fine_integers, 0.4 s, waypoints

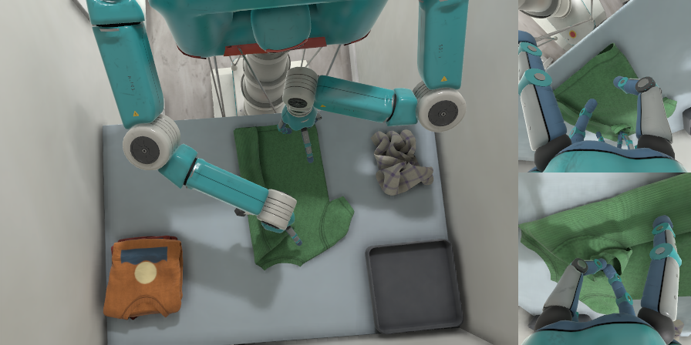R 473 -23 837, 6 5 -100, -57 82 0, 0, tips 0 -6 122, 82 0 119, 0 6 123, -83 0 118. L 247 56 869, 17 6 -98, -18 98 3, 38, tips 0 26 123, 96 0 108, 0 -26 123, -96 0 108. Base. Camera 493 -74 1932, -13 1 -99, 10 99 0
47270,-2335,83733,-9129,29270,368,0,0,-582,12178,8163,0,11909,0,638,12333,-8323,0,11836,24666,5570,86890,-2632,29558,721,3844,0,2599,12301,9627,0,10849,0,-2584,12331,-9608,0,10819,0,0,0

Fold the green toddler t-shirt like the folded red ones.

47579,-2758,82551,-9108,29156,390,2199,0,-1723,12261,9549,0,10920,0,1864,12388,-9734,0,10722,24683,5471,86908,-2616,29643,883,3876,0,2630,12299,9672,0,10835,0,-2627,12329,-9541,0,10875,40,4,-7
